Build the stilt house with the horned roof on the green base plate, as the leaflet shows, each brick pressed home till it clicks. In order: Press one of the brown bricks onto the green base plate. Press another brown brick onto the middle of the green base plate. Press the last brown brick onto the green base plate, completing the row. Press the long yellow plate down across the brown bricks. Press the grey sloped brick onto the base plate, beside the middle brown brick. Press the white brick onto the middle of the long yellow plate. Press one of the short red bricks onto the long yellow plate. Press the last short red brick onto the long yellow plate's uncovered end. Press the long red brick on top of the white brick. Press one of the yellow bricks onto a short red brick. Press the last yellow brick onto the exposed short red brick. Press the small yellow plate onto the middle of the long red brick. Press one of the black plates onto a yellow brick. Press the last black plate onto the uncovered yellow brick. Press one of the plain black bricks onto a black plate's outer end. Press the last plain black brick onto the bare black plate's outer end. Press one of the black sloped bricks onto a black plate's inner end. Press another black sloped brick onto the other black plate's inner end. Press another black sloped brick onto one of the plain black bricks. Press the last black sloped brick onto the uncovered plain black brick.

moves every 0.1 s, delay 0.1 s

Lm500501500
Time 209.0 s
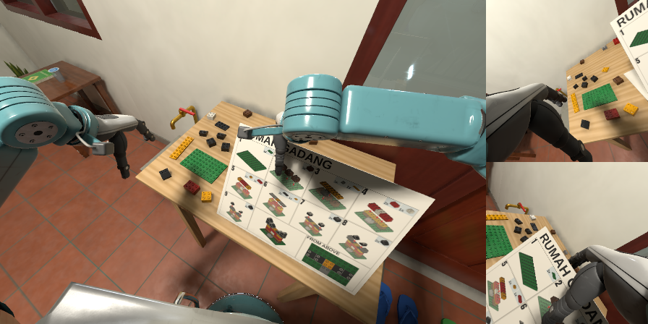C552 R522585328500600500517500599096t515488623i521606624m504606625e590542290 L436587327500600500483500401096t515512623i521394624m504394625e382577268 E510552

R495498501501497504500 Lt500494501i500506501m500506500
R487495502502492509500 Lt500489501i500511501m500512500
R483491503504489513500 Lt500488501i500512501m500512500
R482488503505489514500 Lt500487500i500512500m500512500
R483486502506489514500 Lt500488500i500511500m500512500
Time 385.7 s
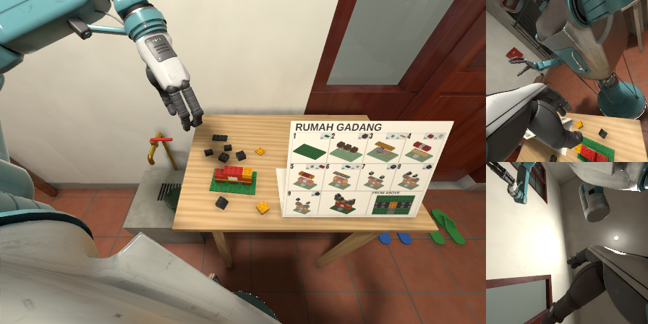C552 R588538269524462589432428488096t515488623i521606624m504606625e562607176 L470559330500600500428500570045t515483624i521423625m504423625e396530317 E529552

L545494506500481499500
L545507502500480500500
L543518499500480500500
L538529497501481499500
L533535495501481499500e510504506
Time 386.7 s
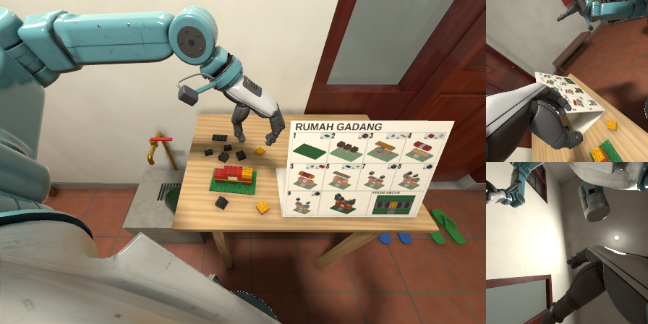C552 R588538269524462589432428488096t515488623i521606624m504606625e562607176 L508578329499600500400499504045t515483624i521423625m504423625e412530328 E529552

L511549488500481499500
L509548489500480499500
L508547488500480499500
L506547488500481500500
L505546489500481500500
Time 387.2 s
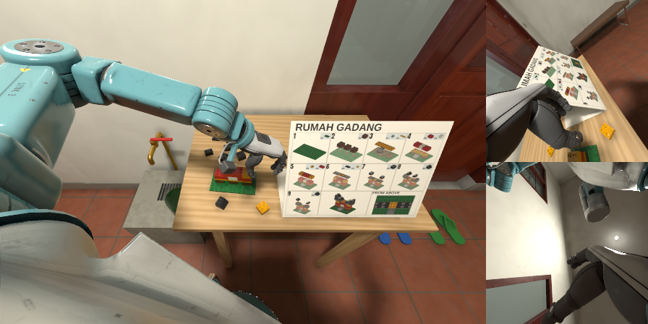C552 R588538269524462589432428488096t515488623i521606624m504606625e562607176 L514606323500600500406500466045t515483624i521423625m504423625e422546332 E529552

L503544490501481499500e518534499
L502539491501483499500
L501523494500490500500
L501508498
hold
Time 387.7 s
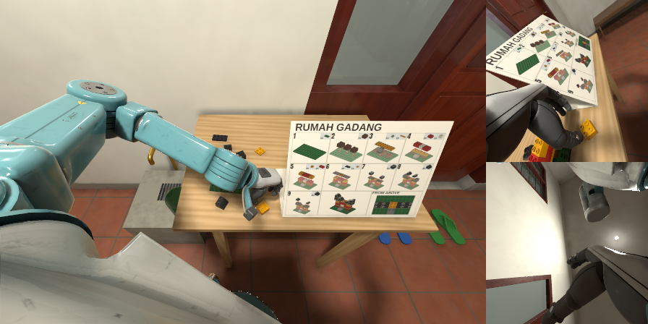C552 R588538269524462589432428488096t515488623i521606624m504606625e562607176 L515624318500600500418500443045t515483624i521423625m504423625e429558331 E529552

hold
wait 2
L499514501
L500528501
L500534500500501500500
L500531500t500497500i500503500m500503500
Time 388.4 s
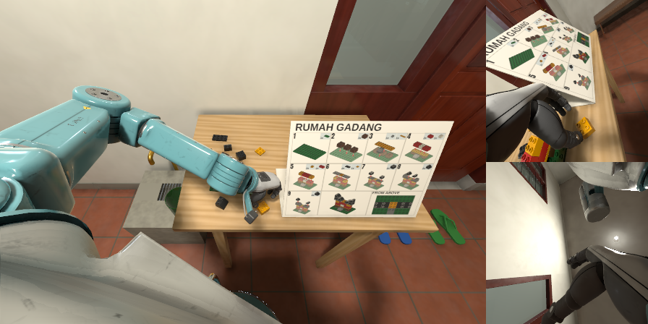C552 R589538269524462589432428488096t515488623i521606624m504606625e562607176 L516632319500600500418500443045t515483624i521423625m504423625e429563329 E529552

L500524500i500502500m501501500
L500517500t500491499i499506499m501503499
L500509500t500499500i500501500m500501500
Lt500494499i500505499m500503499
Lt500502501i500499501m500501501
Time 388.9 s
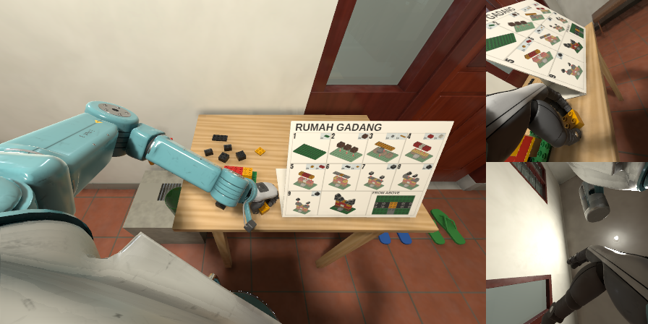C552 R588538269524462589432428488096t515488623i521606624m504606625e562607176 L516641319500600500417500443036t515477624i521427625m504426625e430567328 E529552

Lt500498500i500501500
Lt500501501m500501501
Lt500496500i500505500m500505500
Lm500506499
Lt500495500i500504500m500506500
Lt500497500i500502500m500501500
Lt500489497i500506498m500502499
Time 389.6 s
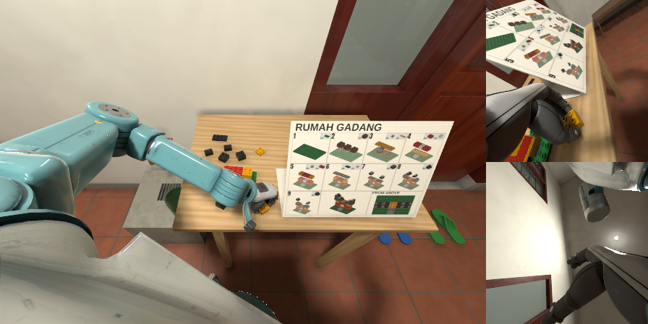C552 R588538269524462589432428488096t515488623i521606624m504606625e562607176 L516641319500600500417500444029t515475625i521431626m504431626e430567328 E529552

Lt501482495i499510497m500504498
Lt501482495i499511497m500505498
Lt502482495i499513497m500507498
Lt502482495
Lm500507498
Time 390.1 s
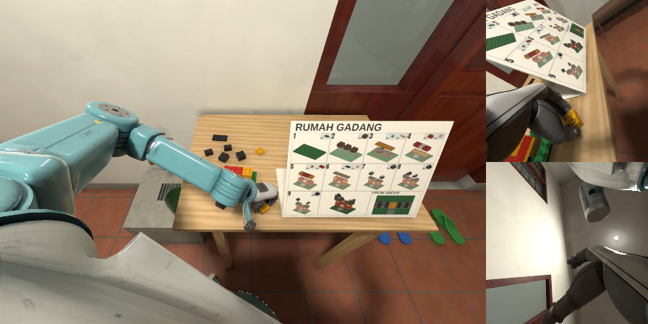C552 R588538269524462589432428488096t515488623i521606624m504606625e562607176 L516641319500600500417500443027t515473624i521432625m504432625e430567328 E529552

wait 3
Lt501483495i500511497m500506498
L501500500
Le502497502
Lm501505498
Lt501484495
hold
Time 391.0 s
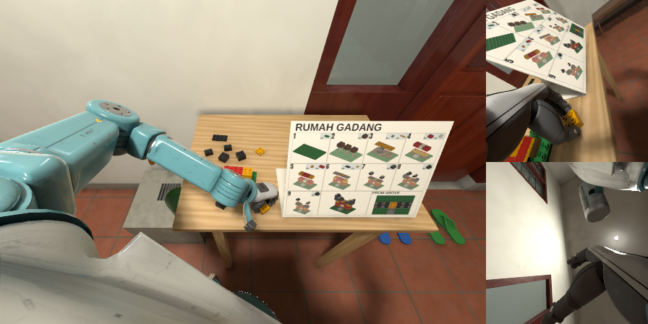C552 R588538269524462589432428488096t515488623i521606624m504606625e562607176 L516641319500600500417500444027t515473624i521432625m504432625e431567328 E529552

L499492501500498500500t502477493i500515496m500508498
L499479501500495500500t502475492i500516495m500509497
L495468504500490500500i499517495
L488464509500485500500t503475492
L480467515500482500500e485484502
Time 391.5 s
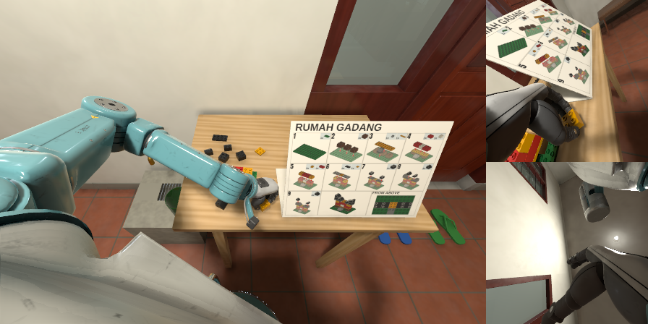C552 R588538269524462589432428488096t515488623i521606624m504606625e562607176 L514631320500600500424500435026t515473624i521433625m504432625e428563329 E529552

L475473519500481500500e481483501
L471478523500481500500
L469483525500481500500
L467488525500481501500
L466492526500481501500
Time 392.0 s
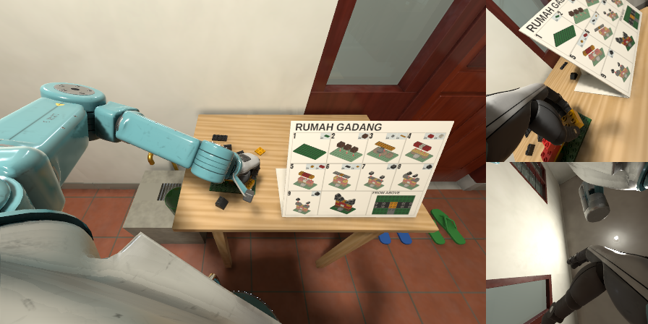C552 R588538269524462589432428488096t515488623i521606624m504606625e562607176 L501619330501600500448500415026t515473624i521433625m504432625e418556328 E529552

L466496526500481500500
L466500526500481500500e480491491
L469505524500482501500e485493493
L475512520501485501500e491499495
L483513513501490500500
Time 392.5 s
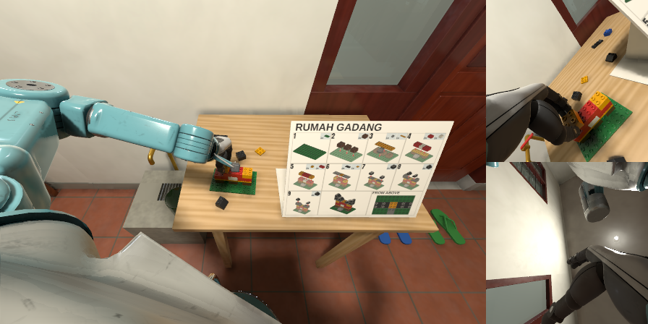C552 R588538269524462589432428488096t515488623i521606624m504606625e562607176 L484618344500600500480500402026t515473624i521433625m504432625e407552323 E529552

L493507505500495500500
L499501501
hold
hold
L500505500
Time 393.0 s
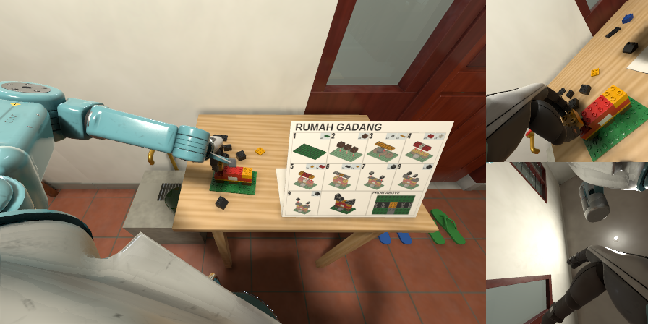C552 R588538269524462589432428488096t515488623i521606624m504606625e562607176 L479621347500600500490500401026t515473624i521433625m504432625e406553322 E529552

L500510499
L501512499500499500500
L501510500
L500507500
L501505500
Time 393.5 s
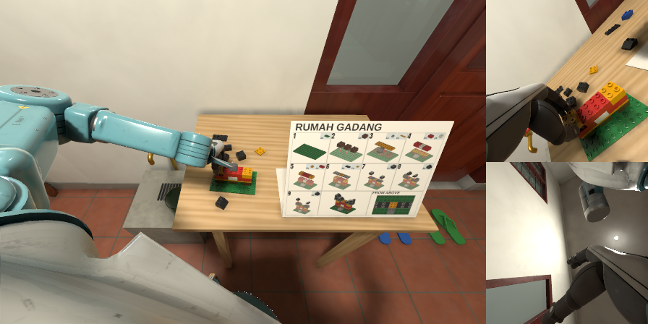C552 R588538269524462589432428488096t515488623i521606624m504606625e562607176 L480625347500600500490500400026t515473624i521433625m504432625e407555322 E529552

hold
hold
hold
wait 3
L500502499
L500505500
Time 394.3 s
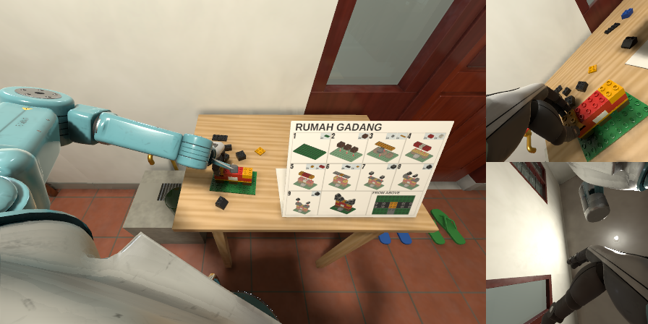C552 R588538269524462589432428488096t515488623i521606624m504606625e562607176 L480627347500600500490500400026t515473624i521433625m504432625e407555322 E529552

L500507500
L500507500
L500507500
L500507500
L500507500
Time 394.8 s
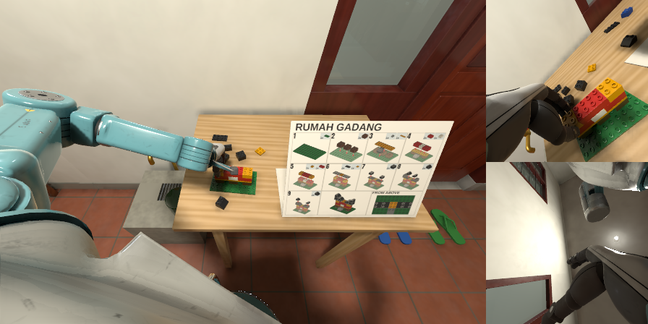C552 R588538269524462589432428488096t515488623i521606624m504606625e562607177 L480629347500600500491500400026t515473624i521433625m504432625e408557323 E529552

L500507500
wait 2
L500500501t502487497i500508498m500504499
L500499500t501500500i500501500m500501500
Lt500501500i500499500m500499500
Lt500501500i500498500m500498500
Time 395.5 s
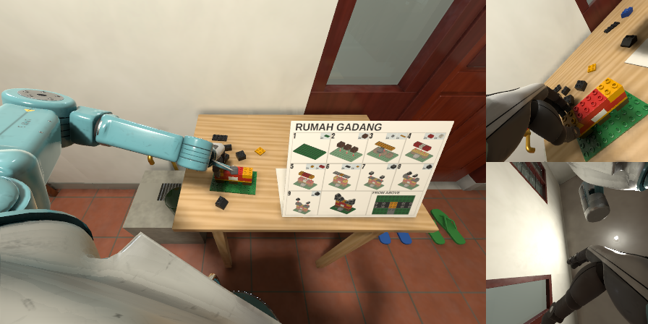C552 R588538269524462589432428488096t515488623i521606624m504606625e562607176 L480628347500600500491500400028t515475624i521433625m504432625e408556322 E529552

L500500500t500501500i500498500m500498500
L500498501t500502500i500498500m500497500
L500491500t500509500i500492500m500492500
L500482500t500507500m500494500
L500475500m500496500
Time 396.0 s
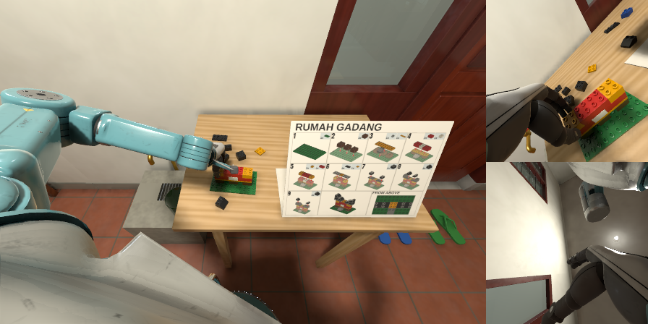C552 R588538269524462589432428488096t515488623i521606624m504606625e562607176 L480627347500600500490500400036t515479624i521428625m504427625e407556322 E529552

L500473500
L500482500
L500493500
hold
hold
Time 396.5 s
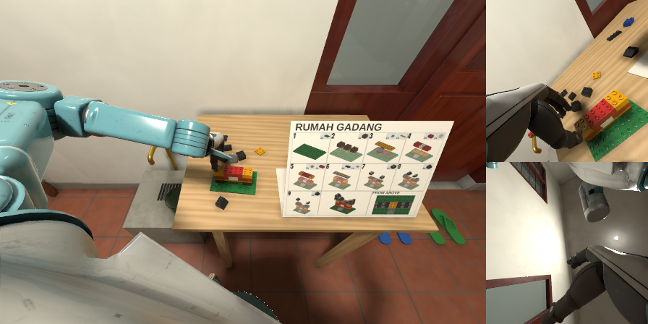C552 R588538269524462589432428488096t515488623i521606624m504606625e562607176 L480617347500600500490500400046t515484624i521423625m504423625e406552322 E529552

hold
hold
L500501500
L499501500
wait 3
Lt500501500i500499500
Lt500507501i499492501m500509497
Lt500517501i497484501m501525480
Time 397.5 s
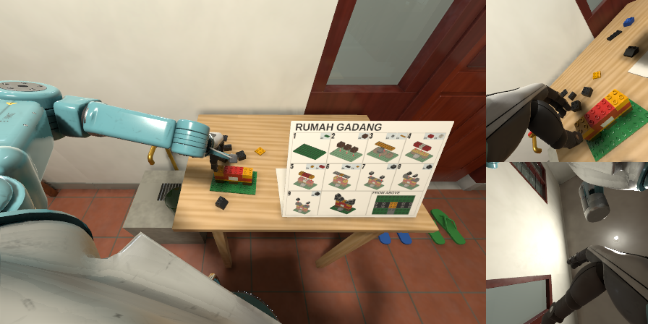C552 R588538269524462589432428488096t515488623i521606624m504606625e562607176 L480617347500600500490500400048t515485625i521420626m504425624e405552322 E529552

Lt501523500i496477499m502532460
Lt501520498i496480497m501520461
Lt500513497m501507472
hold
Lt500503499m501501494
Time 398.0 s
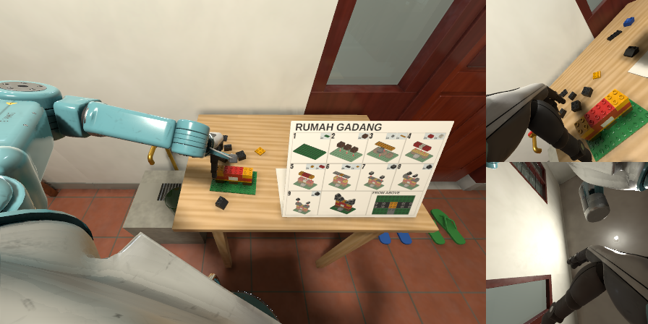C552 R588538269524462589432428488096t515488623i521606624m504606625e562607176 L480617347500600500490500400071t515511623i516395624m506456577e405552322 E529552

hold
hold
L510500509500505500500m500500499
L520500519500510500500t500492502i499508502
L529500526500514500500t500486502i499514502e517498511
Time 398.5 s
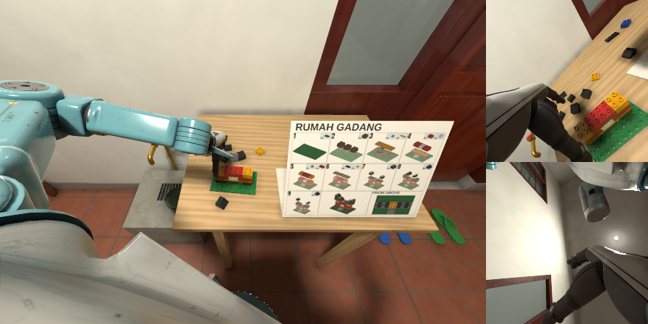C552 R588538269524462589432428488096t515488623i521606624m504606625e562607176 L482617349500600500486500401072t515512623i516395624m507456575e406552323 E529552

L533500530500516500500t500485500i500516498e521498512
L535500533501518500500t500488496i500511494e523498512
L535502534501518499500t500490490i500510487e524500511
L535505533500518499500t501488484i501511485e527501511
L535508532500518500500t501491486i501509489e531502511
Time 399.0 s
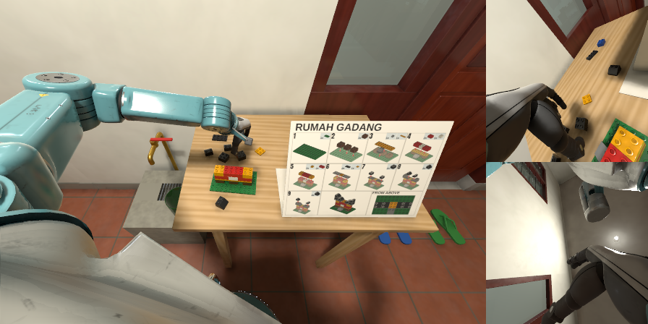C552 R588538269524462589432428488096t515488623i521606624m504606625e562607176 L500618366500600500456500410039t516491618i515418616m506456574e418552329 E529552

L533513531500518500500t500496492i501503495e534504509
L531518530500517499500t499500499i499498500e535507507
L524522524501515499500t500497499i500502499m500500499e531509504
L517523516501512499500t500498499i500502499m499500500
L509515508501507500500t500498500i500501500
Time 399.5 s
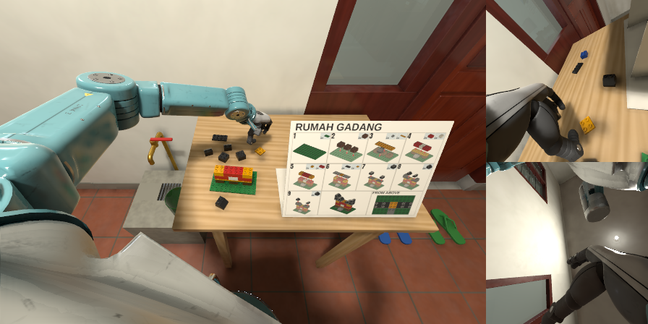C552 R588538269524462589432428488096t515488623i521606624m504606625e562607176 L516626380500600500431500427028t516483607i516424608m506456574e435554333 E529552

L503506503t500499499m500500501
hold
Li500500499
hold
hold
L499514499
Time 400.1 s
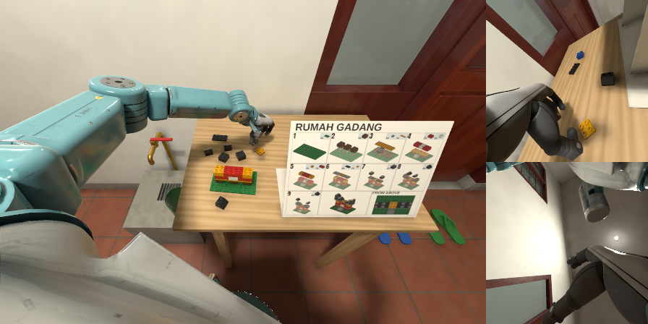C552 R588538269524462589432428488096t515488623i521606624m504606625e562607176 L517629382500600501429500430027t516482606i516424607m506456575e439556333 E529552

L499528499
L500534499
L500531500
L500524499
L499516500
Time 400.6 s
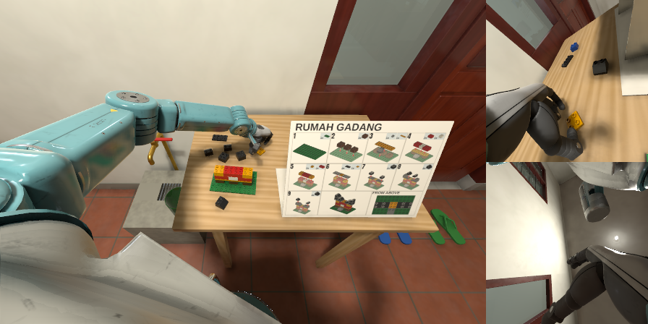C552 R588538269524462589432428488096t515488623i521606624m504606625e562607176 L517644381500600500429500430027t516482606i516424607m506456575e444564331 E529552

L500508500
hold
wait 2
Lt501495500i501505500
Lt501490500i501511500
Lt500499500i500501500m500500499
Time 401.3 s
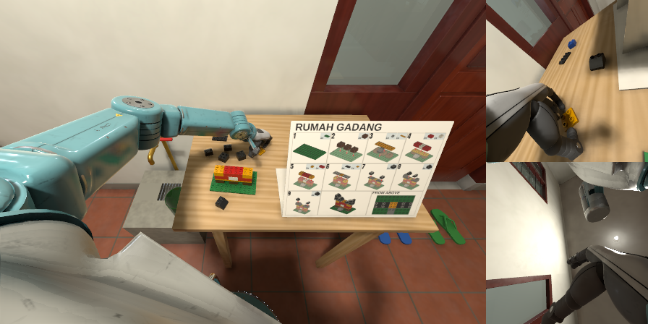C552 R588538269524462589432428488096t515488623i521606624m504606625e562607176 L517646381500600500429500430023t516479606i517427607m506456575e444565330 E529552

Lt500498499i500501499m500500497
Lt500501500i500504500m500501500
Lt501498501i501504501m500500501
Lt501497501i501504501
Lt500496500i500502500
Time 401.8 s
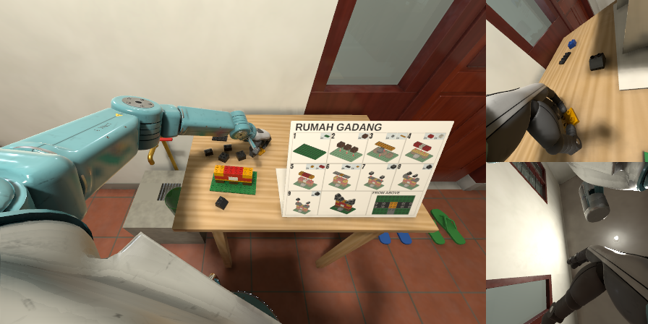C552 R588538269524462589432428488096t515488623i521606624m504606625e562607176 L517646381500600501429500430016t517475607i518433608m506456574e444565330 E529552

L500501500t500500499i500501499
Lt500498498i500504498m500500498
L500502500t500496498i501506498m500500497
Li501505498m500500497
Lm500500497
Lm500500497
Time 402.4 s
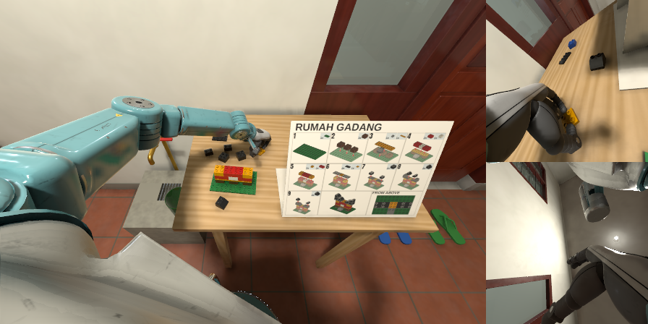C552 R588538269524462589432428488096t515488623i521606624m504606625e562607176 L517646381500600501429500430016t517475607i518433608m506456571e444565330 E529552

Lm500500497
hold
Lm500500497
hold
Lm500500497
hold
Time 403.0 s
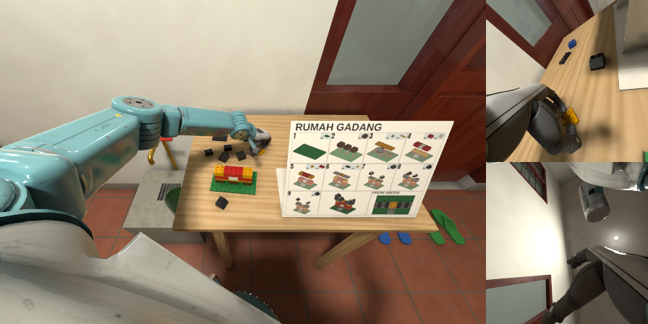C552 R588538269524462589432428488096t515488623i521606624m504606625e562607176 L517646381500600501429500430016t517475607i518433608m506456566e444565330 E529552

Lm500500497
L500493500500499500500t500494498i501508497m500499498
L499480499499496500500t500492497i501510496
L495467493499492500500t501491496i502511496
L490460484500486500500
L483460476500482500500t500490496
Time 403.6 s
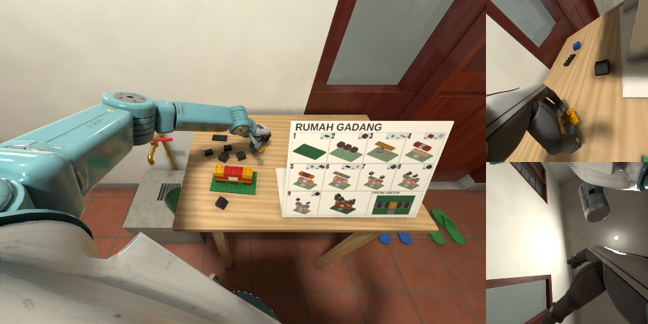C552 R588538269524462589432428488096t515488623i521606624m504606625e562607176 L516638380500600500433500426016t517475607i517433608m506455563e440562331 E529552

L477467469500481500500
L473475463500481500500e469491495
L471483459500481500500e473494494
L470490457499481500500e477498493
L469496456499481501500
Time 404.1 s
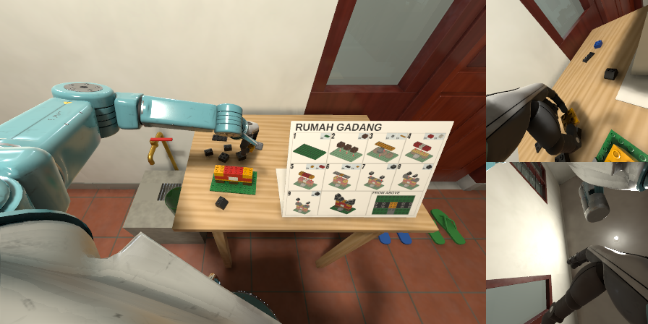C552 R588538269524462589432428488096t515488623i521606624m504606625e562607176 L504622363501600501462501408016t517475607i518433608m506455563e423557329 E529552

L472503461499483501500
L478512470499486501500
L487514482499491501500
L494508492
hold
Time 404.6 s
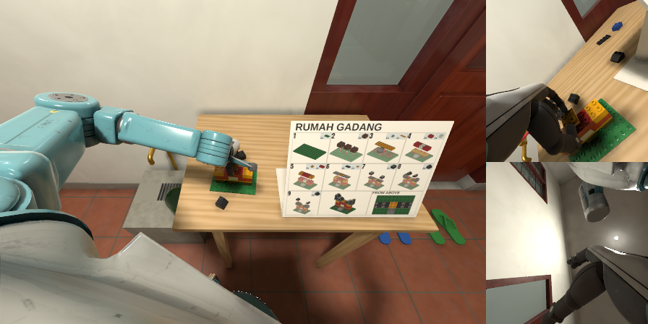C552 R588538269524462589432428488096t515488623i521606624m504606625e562607176 L491624346501600501489501401016t517475607i518433608m506455563e416560326 E529552

hold
hold
L501503500
L502505500499499500500
L501505500
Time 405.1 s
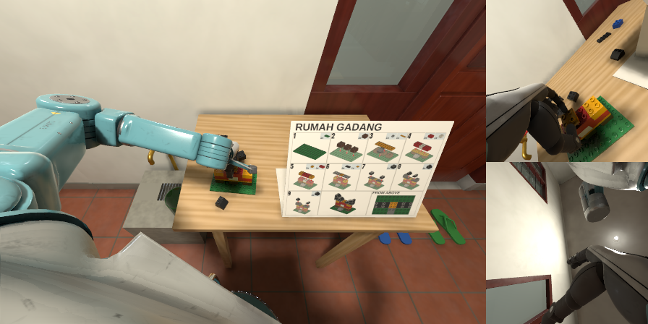C552 R588538269524462589432428488096t515488623i521606624m504606625e562607176 L491626345500600500489500401016t517475607i518433608m506455563e417561326 E529552

L500503500
L500502499
hold
hold
hold
L500502500
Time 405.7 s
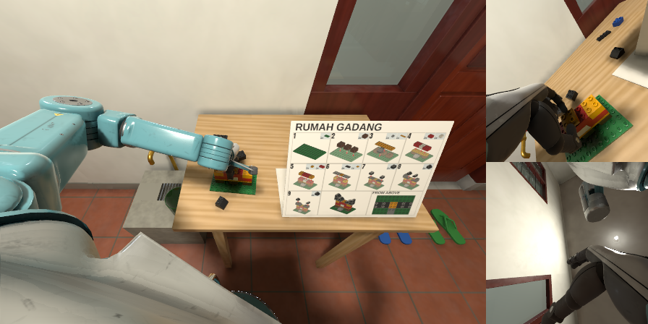C552 R588538269524462589432428488096t515488623i521606624m504606625e562607176 L491627345500600499490499401016t517475607i518433608m506455563e417561326 E529552

L500504500
L500506500
L500508500
L500508500
L500507500
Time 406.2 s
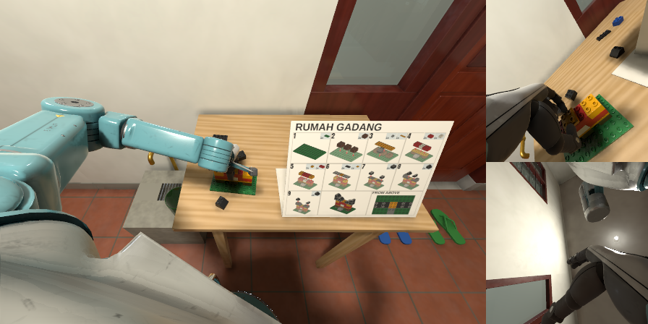C552 R588538269524462589432428488096t515488623i521606624m504606625e562607176 L491628346500600500490500401016t517475607i518433608m506455563e417562326 E529552

L500507500
L500508500
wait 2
L500500500t501493498i501508497
Lt500498499i500503499
L500500500t500501500i500499500
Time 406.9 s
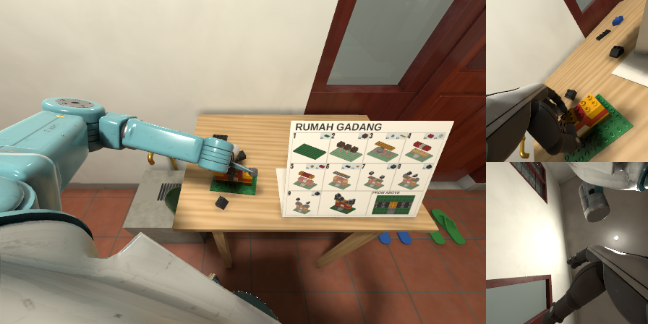C552 R588538269524462589432428488096t515488623i521606624m504606625e562607176 L491628345500600499490499401016t517475607i518433608m506455563e417562325 E529552

Lt500502500
Lt500503500i500498500
L500497500t500503500i500497500
L500485500t499505500i499493500m500500502
L500470501m500501505
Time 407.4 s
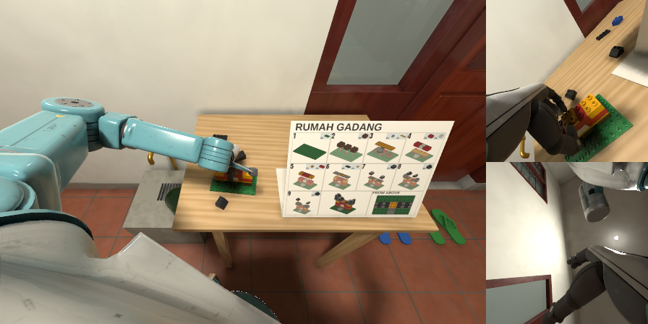C552 R588538269524462589432428488096t515488623i521606624m504606625e562607176 L491627345500600499490499401021t517478607i518430608m506455563e417562325 E529552

L500457500i499496500m500500506
L500449500m500500506
L500446500m500500506e499476506
L500447500m500501505e500475506
L500454500e501478505
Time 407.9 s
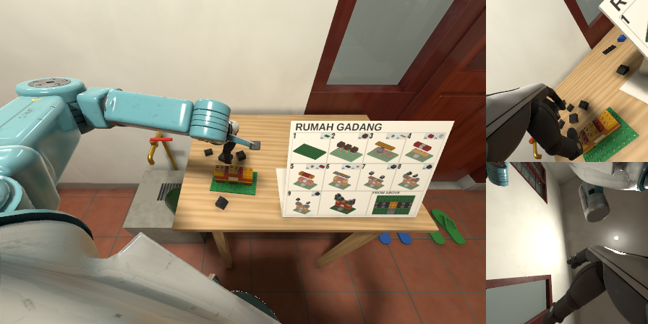C552 R588538269524462589432428488096t515488623i521606624m504606625e562607176 L491600345500600500490500401026t516482607i517425608m506456573e415551328 E529552

L500463500
L500479500
hold
hold
L500500500501500500500
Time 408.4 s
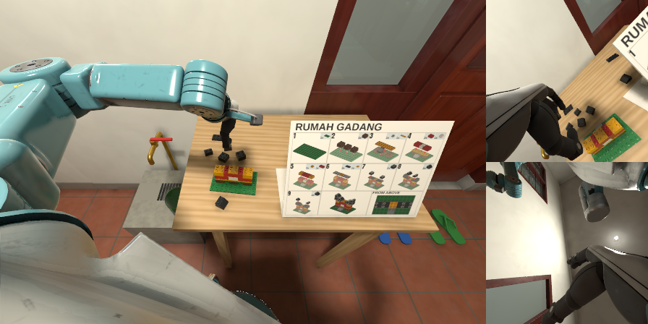C552 R588538269524462589432428488096t515488623i521606624m504606625e562607176 L491589345500600499490500401026t516482607i517425608m506457574e416546329 E529552

hold
hold
hold
B507498500
B519495499
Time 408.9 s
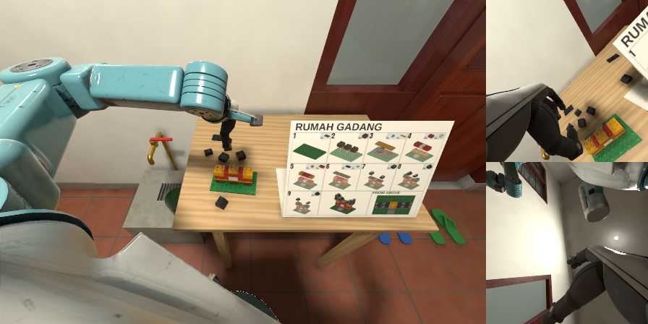C552 R588538269524462589432428488096t515488623i521606624m504606625e562607176 L491589345500600500490500401026t516482607i517425608m506457574e416546329 E529552

B532492499
B543489499
L501501501 B552487498
B557486498
B559485498
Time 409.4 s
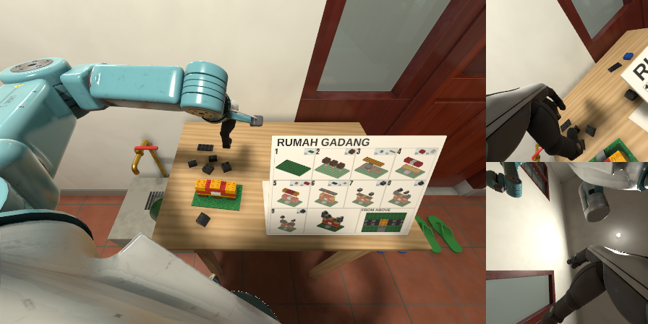C552 R588538269524462589432428488096t515488623i521606624m504606625e562607176 L491589345500600500490501401026t516482607i517425608m506457574e416546329 E529552

B557485498
B553487498
B545489498
B535491499
B523494499
